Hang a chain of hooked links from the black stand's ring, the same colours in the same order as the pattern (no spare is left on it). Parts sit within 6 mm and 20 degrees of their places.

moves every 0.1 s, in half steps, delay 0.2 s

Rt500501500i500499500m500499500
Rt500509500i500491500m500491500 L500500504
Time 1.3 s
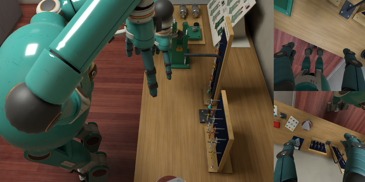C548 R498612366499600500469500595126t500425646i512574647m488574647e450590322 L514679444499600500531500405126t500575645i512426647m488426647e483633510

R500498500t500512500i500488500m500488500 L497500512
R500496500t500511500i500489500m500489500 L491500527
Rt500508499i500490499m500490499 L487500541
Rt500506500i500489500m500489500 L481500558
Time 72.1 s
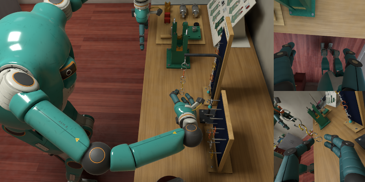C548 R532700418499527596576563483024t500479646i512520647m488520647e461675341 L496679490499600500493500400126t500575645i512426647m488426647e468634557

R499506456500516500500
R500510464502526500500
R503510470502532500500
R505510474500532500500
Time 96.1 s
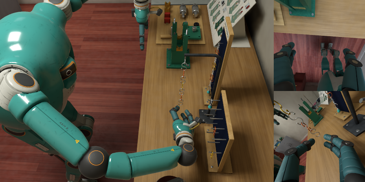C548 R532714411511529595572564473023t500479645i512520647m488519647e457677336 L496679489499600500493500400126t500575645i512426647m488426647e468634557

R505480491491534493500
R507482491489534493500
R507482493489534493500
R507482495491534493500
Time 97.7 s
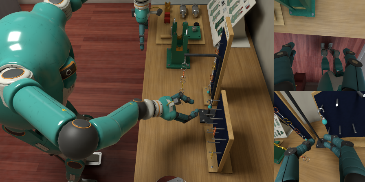C548 R540699404588539525512533406023t500479645i512519647m488519647e460633334 L496679489499600500493500400126t500575645i512426647m488426647e468634557

R517484496491528495500
R521486496493522495500
R523494497
R522498499
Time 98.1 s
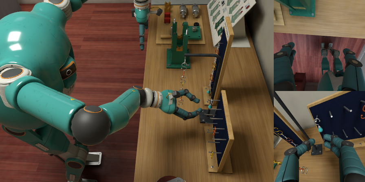C548 R544695402593537504493526404023t500479645i512519647m488519647e466632342 L496679490499600500493500400126t500575645i512426647m488426647e468634557

R512500499
hold
R500500500
hold
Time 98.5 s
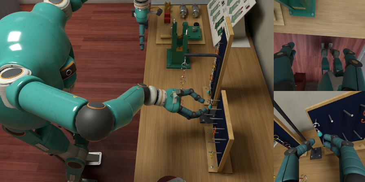C548 R547695402593536502492526404023t500479645i512519647m488519647e467632343 L496679489499600500493500400126t500575645i512426647m488426647e468634557

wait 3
R504500500
R508500501500502500500
R516500500
R520500498498504500500
R520500498
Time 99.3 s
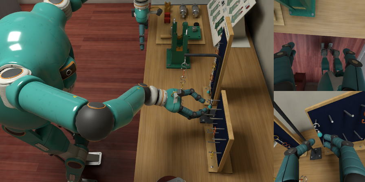C548 R549695402593536502492526404023t500479645i512519647m488519647e468633344 L496679490499600500493500400126t500575645i512426647m488426647e468634557

R520500498
R514500500
R508500499
R504500498
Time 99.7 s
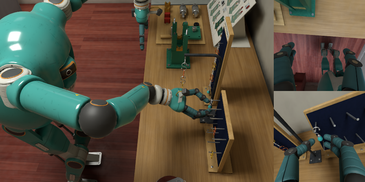C548 R553695402593536500490525404023t500479645i512519647m488519647e469633346 L496679489499600500493500400126t500575645i512426647m488426647e468634557

hold
hold
Rt500504500i500495500m500496500
Rt500505500i500494500m500495500
Rt500505500i500494500m500495500
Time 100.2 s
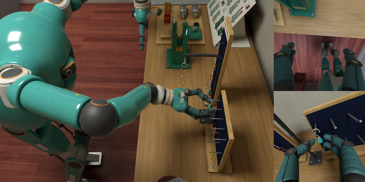C548 R554695402593536500490525404022t500480645i512519647m488519647e469633346 L496679489499600500493500400126t500575645i512426647m488426647e468634557

Rt500505500i500494500m500495500
Rt500505500i500494500m500495500
Rt500505500i500494499m500495500
Rt500500499i500498499m500495500
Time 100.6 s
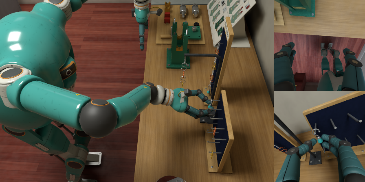C548 R554695402593536500490525404010t500486645i512512647m488513647e469633346 L496679489499600500493500400126t500575645i512426647m488426647e468634557

Rt500499500i500499499m500495500
Rm500495500
Rt500502499i500498499m500499499
Rt500505498i500497499
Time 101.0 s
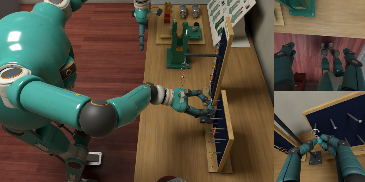C548 R554695401593536500490525404007t500485646i512511647m488508647e469633346 L496679489499600500493500400126t500575645i512426647m488426647e468634557

hold
Ri500497499m500499499
Rm500498499
Rt500503499i500496499
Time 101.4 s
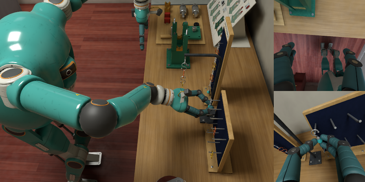C548 R554695401593536500490525404005t500487645i512511647m488509646e469633346 L496679489499600500493500400126t500575645i512426647m488426647e468634557

hold
R500494500
R498490500
R490490501
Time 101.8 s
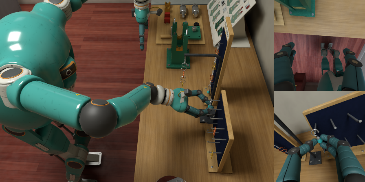C548 R554695402593536500490525404005t500487645i512510647m488508646e469633346 L496679489499600500493500400126t500575645i512426647m488426647e468634557

R477494503
R469502505502500500500
R463514504
R457532503502502500500
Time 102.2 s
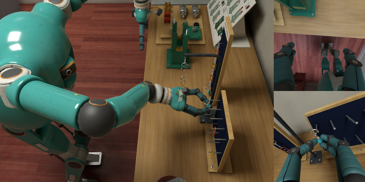C548 R550693402593536500490526404005t500487645i512510647m488508646e468632345 L496679489499600500493500400126t500575645i512426647m488426647e468634557

R451548504504504500500
R443560509
R438568515504502500500
R439570525
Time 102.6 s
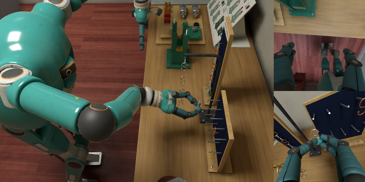C548 R538703403593537499488528405005t500487645i512510647m488508646e469638344 L496679489499600500493500400126t500575645i512426647m488426647e468634557

R442568536502502500500e522556535
R448560546
R460552554
R480536554
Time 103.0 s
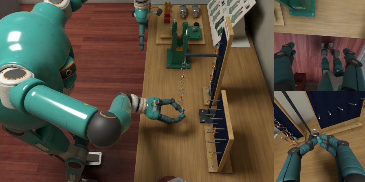C548 R527716409593537499487530405005t500487645i512510647m488508646e473651351 L496679489499600500493500400126t500575645i512426647m488426647e468634557

R494522550
R500514536
R501508522
hold
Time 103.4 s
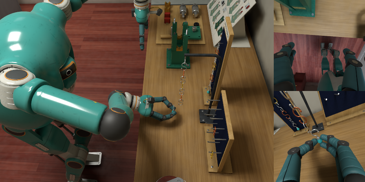C548 R523723420593537499487530405005t500487645i512510647m488508646e476658360 L496679490499600500493500400126t500575645i512426647m488426647e468634557

hold
R500500500
hold
hold
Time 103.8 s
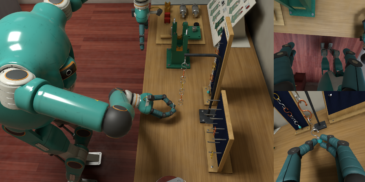C548 R523723422593537499487530405005t500487645i512510647m488508646e476659361 L496679489499600500493500400126t500575645i512426647m488426647e468634557

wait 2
R503502510500502498500
R508504521
R513504524502502498500m500499500
R522500519
R525500511
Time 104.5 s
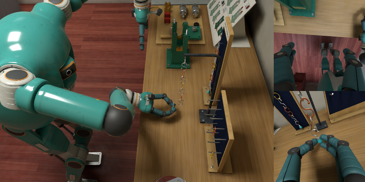C548 R524724425593536498486530406005t500487645i512510647m488508646e477660365 L496679490499600500493500400126t500575645i512426647m488426647e468634557

R526498505
R520498498
R513498493
R505498491
